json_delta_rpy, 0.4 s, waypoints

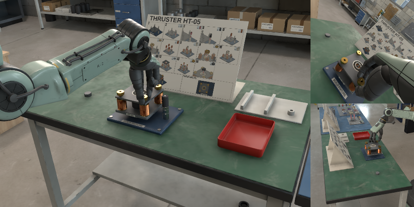R 614 94 108, 0 -1 -100, 84 55 0, 26, tips 19 31 148, 32 73 148, 8 80 150, -13 48 80. Base. Camera 16 -589 565, 61 64 -47, 70 -71 -5

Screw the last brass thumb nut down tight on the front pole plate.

{"arm": {"position": {"x": -0.7, "y": -3.7, "z": 0.7}, "rotation": {"roll": 0.5, "pitch": -0.1, "yaw": 33.8}, "grip": 0.25, "thumb": {"thumb_x": 0.6, "thumb_y": -0.3, "thumb_z": 0.0}, "index": {"index_x": -1.3, "index_y": 7.6, "index_z": 1.7}, "middle": {"middle_x": 0.2, "middle_y": 0.9, "middle_z": 0.5}, "ring": {"ring_x": 0.0, "ring_y": -0.1, "ring_z": -0.5}}}
